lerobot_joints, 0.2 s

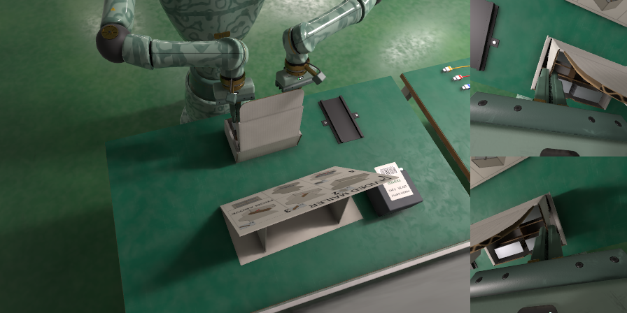R joints 87 21 -89 98 -149 102 51, 519 -54 968, 32 1 -95, -9 -100 -4, 2. L joints 86 35 -89 106 -148 100 51, 513 137 965, 31 2 -95, 15 -99 3, 2. Torso joints 348. Base. Camera 989 -214 1737, -40 14 -90, 28 96 3
{"right_j1.pos": 86.5, "right_j2.pos": 21.4, "right_j3.pos": -88.8, "right_j4.pos": 97.7, "right_j5.pos": -148.7, "right_j6.pos": 101.5, "right_j7.pos": 51.2, "right_grip.pos": 2, "left_j1.pos": 86.0, "left_j2.pos": 34.9, "left_j3.pos": -88.8, "left_j4.pos": 105.9, "left_j5.pos": -147.5, "left_j6.pos": 99.9, "left_j7.pos": 50.7, "left_grip.pos": 2, "t1.pos": 348.2, "forward.pos": 0.0, "left.pos": 0.0, "turn_left.pos": 0.0}

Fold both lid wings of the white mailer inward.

{"right_j1.pos": 87.8, "right_j2.pos": 23.4, "right_j3.pos": -96.1, "right_j4.pos": 106.5, "right_j5.pos": -157.1, "right_j6.pos": 96.4, "right_j7.pos": 62.6, "right_grip.pos": 3, "left_j1.pos": 84.9, "left_j2.pos": 37.2, "left_j3.pos": -93.2, "left_j4.pos": 114.4, "left_j5.pos": -157.9, "left_j6.pos": 96.8, "left_j7.pos": 59.6, "left_grip.pos": 3, "t1.pos": 347.4, "forward.pos": 0.2, "left.pos": 0.0, "turn_left.pos": 0.0}
